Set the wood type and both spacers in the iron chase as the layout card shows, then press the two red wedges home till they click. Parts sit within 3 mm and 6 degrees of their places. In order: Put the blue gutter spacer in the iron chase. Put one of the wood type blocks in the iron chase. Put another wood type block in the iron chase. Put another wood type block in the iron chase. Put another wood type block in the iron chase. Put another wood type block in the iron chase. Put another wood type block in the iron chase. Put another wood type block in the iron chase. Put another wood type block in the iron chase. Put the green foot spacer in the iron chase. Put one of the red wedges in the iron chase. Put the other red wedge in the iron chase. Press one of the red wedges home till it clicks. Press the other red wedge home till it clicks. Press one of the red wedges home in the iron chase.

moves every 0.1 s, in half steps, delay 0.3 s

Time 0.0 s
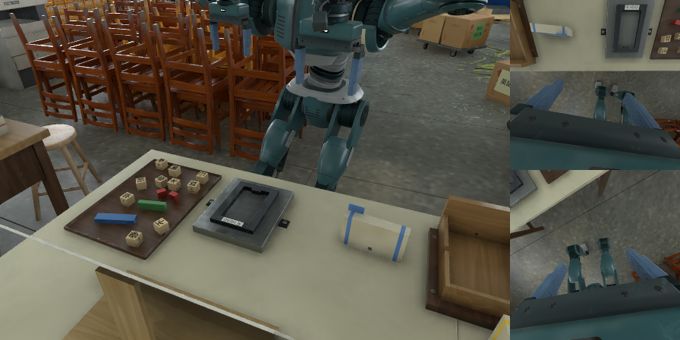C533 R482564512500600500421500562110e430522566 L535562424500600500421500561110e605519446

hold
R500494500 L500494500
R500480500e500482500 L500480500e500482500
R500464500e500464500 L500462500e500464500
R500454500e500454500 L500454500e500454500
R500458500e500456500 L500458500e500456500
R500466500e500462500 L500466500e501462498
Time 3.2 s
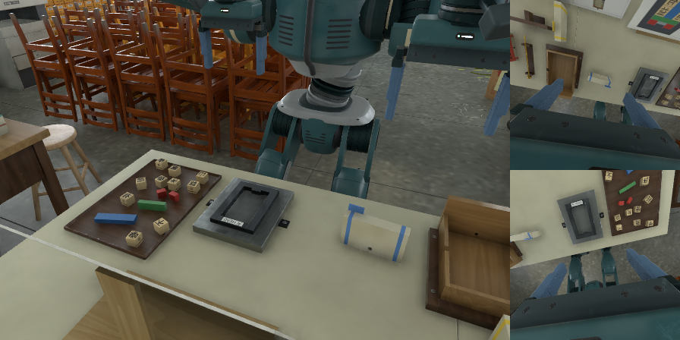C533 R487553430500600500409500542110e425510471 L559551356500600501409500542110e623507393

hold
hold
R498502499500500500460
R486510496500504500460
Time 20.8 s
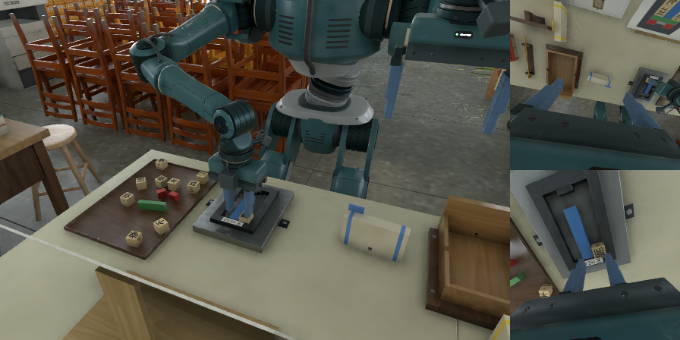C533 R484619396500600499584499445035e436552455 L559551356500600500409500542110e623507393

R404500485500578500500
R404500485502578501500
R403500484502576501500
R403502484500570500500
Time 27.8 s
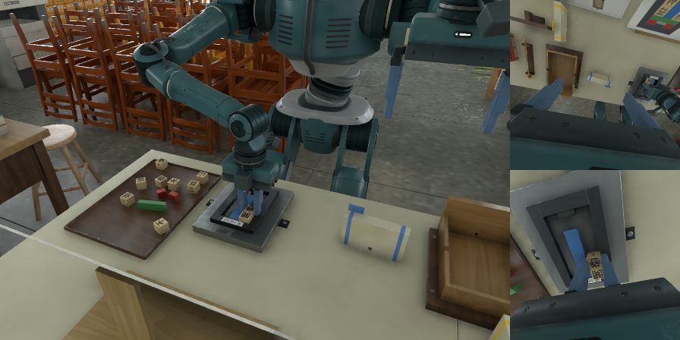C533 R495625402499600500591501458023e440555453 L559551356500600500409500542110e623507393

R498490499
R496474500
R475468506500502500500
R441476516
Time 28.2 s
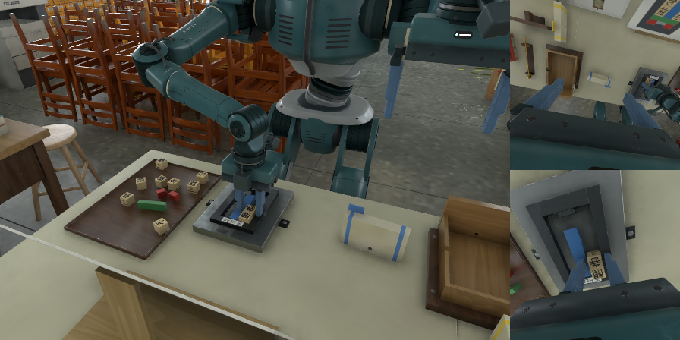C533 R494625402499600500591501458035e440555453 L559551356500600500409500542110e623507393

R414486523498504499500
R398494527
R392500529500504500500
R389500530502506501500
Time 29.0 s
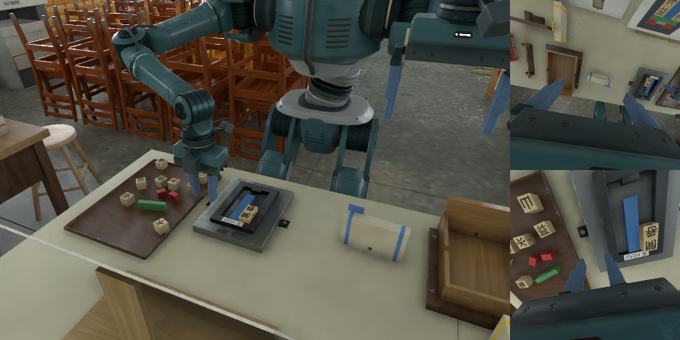C533 R459619411499600500588500453035e421549475 L559551356500600500409500542110e623507393

R393500527500506500500
R399502526500506500500
R409506525
R423512519502504501500
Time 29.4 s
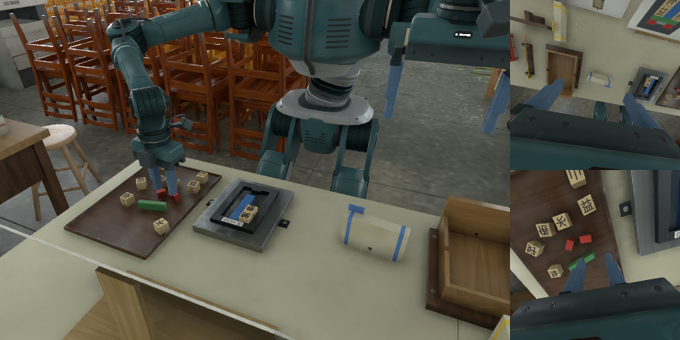C533 R439619417500600500586499450035e415546488 L559551356500600500409500542110e623507393

R445516514
R470520508
R488518504499500502500
R497510501
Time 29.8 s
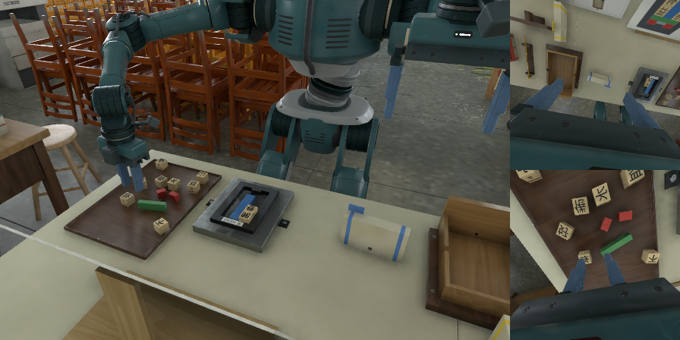C533 R420621421500600500585500447035e414546494 L559551356500600500409500542110e623507393

R500504500
hold
R500500500
hold
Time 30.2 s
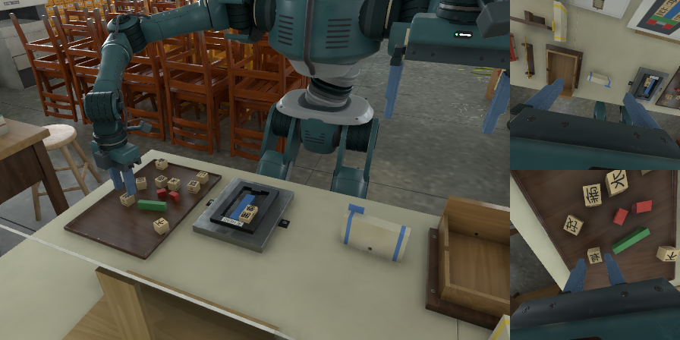C533 R418623422500600500585500447035e414547494 L559551356500600500409500542110e623507393

hold
R498508499
R497516498
R498520499
R501520498
R501516498
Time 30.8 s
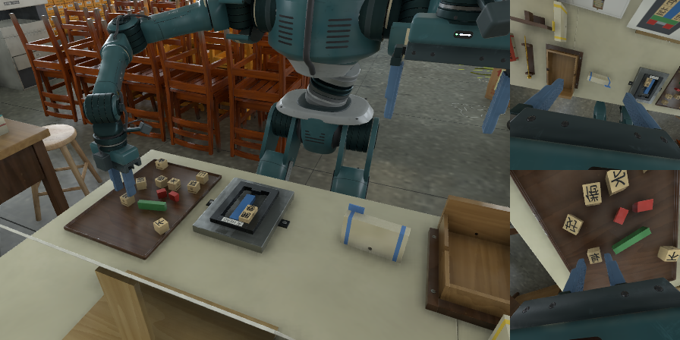C533 R417625422500600500585500447035e414547494 L559551356500600500409500542110e623507393

R500510500
hold
R500502500
hold
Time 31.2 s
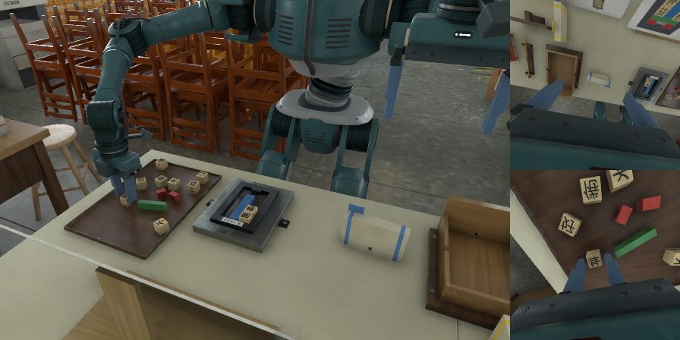C533 R417628422500600500585500447035e414549493 L559551356500600500409500542110e623507393

hold
R500500500500498500478
hold
hold
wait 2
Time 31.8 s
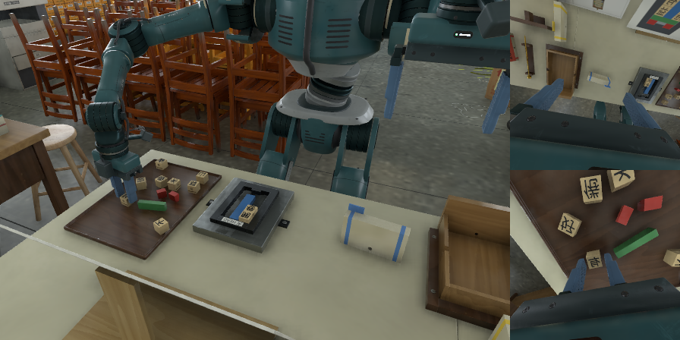C533 R417629422500600500585500448025e415549493 L559551356500600500409500542110e623507393

hold
R500496500
R500482500
R503466499500498500500
R517448499501480498500
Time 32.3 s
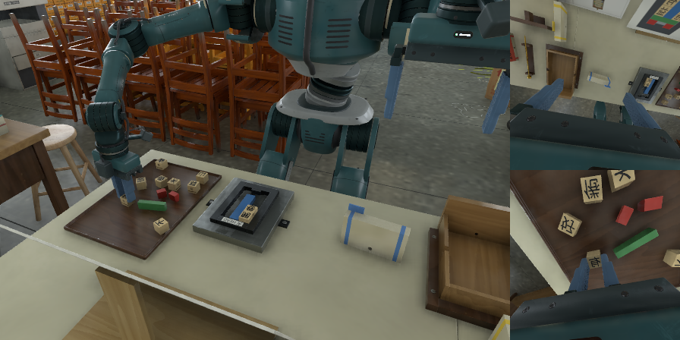C533 R417629422500600500585500448023e414549493 L559551356500600500409500542110e623507393

R536440494501456498500
R557454490500438500500
R570476488500428500500e502488480
R574490488501424498500e505490473
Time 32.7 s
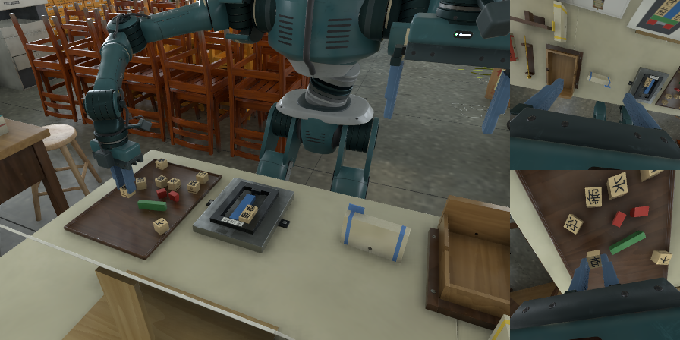C533 R421619421500600500592500462023e414545494 L559551356500600500409500542110e623507393

R570498488501424498500
R564500489500424500500
R562500490498424499500
R560500489499422497500
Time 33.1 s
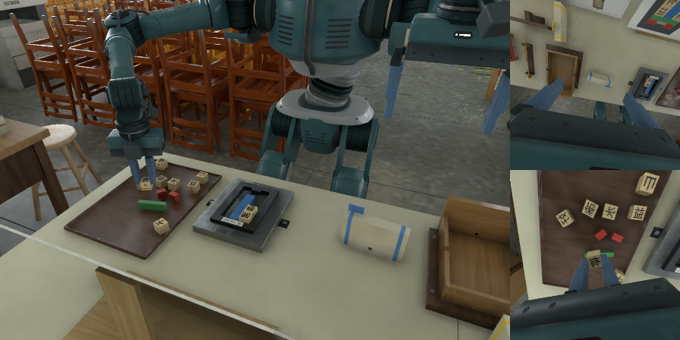C533 R436615419500600500599500516023e415543489 L559551356500600500409500542110e623507393

R559502491501422498500
R558500493500424500500
R556500492500424500500
R555500491500424500500
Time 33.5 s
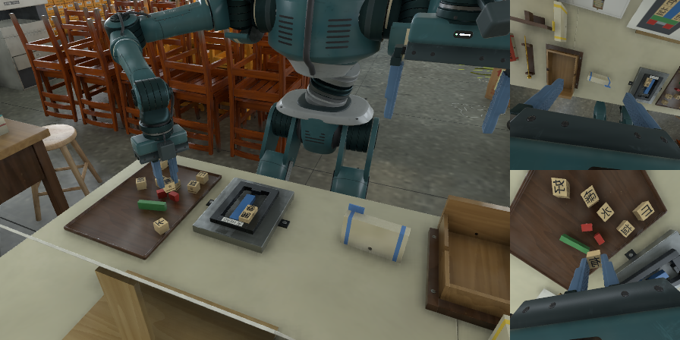C533 R449615417500600500574500567023e417544483 L559551356500600500409500542110e623507393

R555500491500424500500
R557500490500422500500e519496460
R559500491501422498500e519490460
R559500491501424498500e521496461
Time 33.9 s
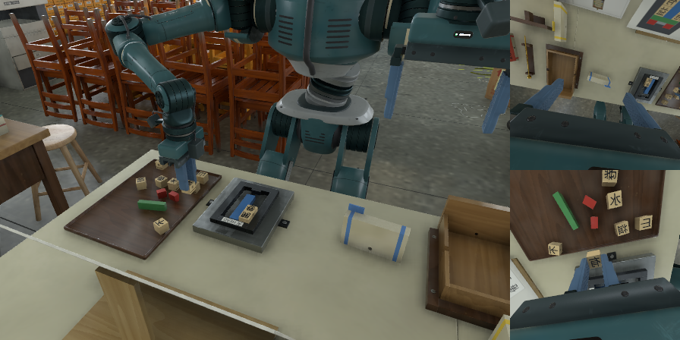C533 R463615415500600500519500598023e420545476 L559551356500600500409500542110e623507393

R560500489500424500500
R563500488500422500500
R567498489498422499500
R572500489498424499500
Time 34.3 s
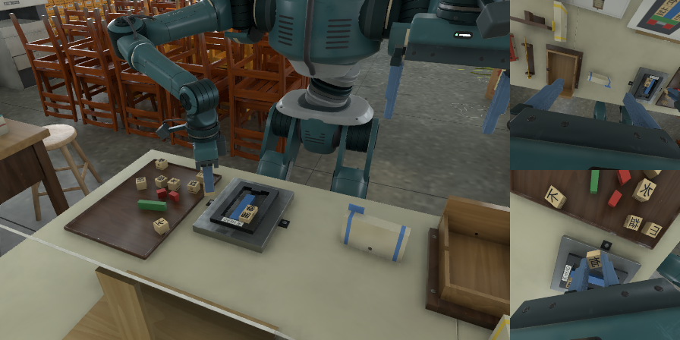C533 R476615412500600500462500593023e424544467 L559551356500600500409500542110e623507393

R574502488500428500500
R570508488500438500500
R559514491500452500500
R534520494501472498500
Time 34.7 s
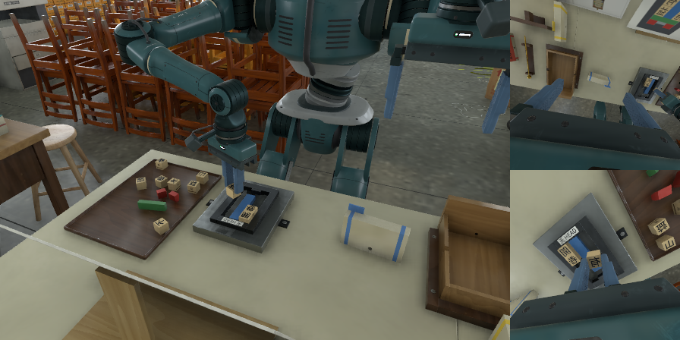C533 R489615410500600500423500564023e432545457 L559551356500600500409500542110e622507393

R511522497501488498500
R500516500500496500500
R500508500
hold
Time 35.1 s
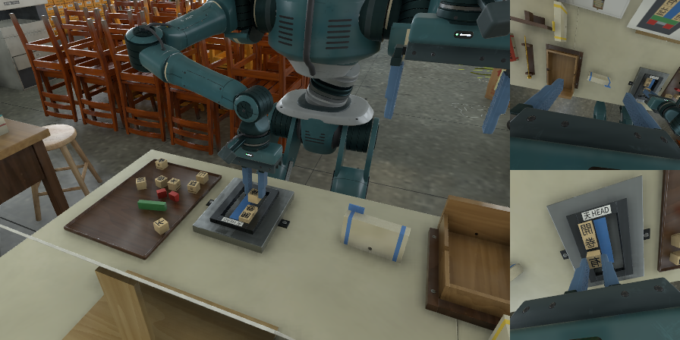C533 R497620409500600500410500543023e438547452 L559551356500600500409500542110e622507393

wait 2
R500502500
R502506501499498502500
R502510501
R500510500
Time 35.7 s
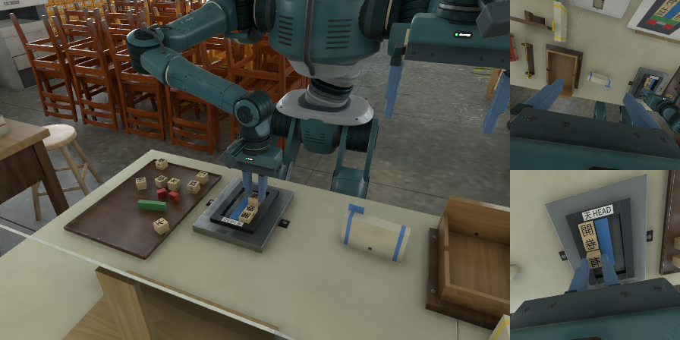C533 R498620409500600500410500543023e438547452 L559551356500600500409500542110e623507393

R498512496
R498512496
R499510497
R499508497
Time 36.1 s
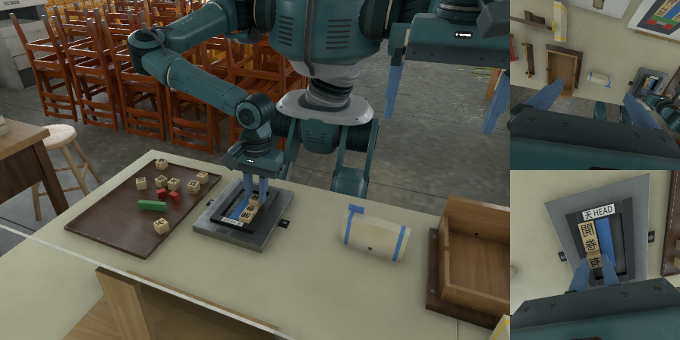C533 R498623409499600500409499542023e439548452 L559551356500600500409500542110e623507393

R499506497
R500504500
hold
hold
